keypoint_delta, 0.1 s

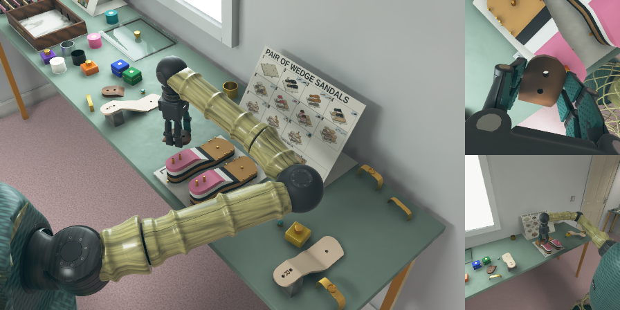R -163 1001 1109, 0 100 0, -31 0 -95, 57. Base. Camera 1138, 0 70 71, 100 0 0

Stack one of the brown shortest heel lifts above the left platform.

R500499494514500481486500519 B500500500
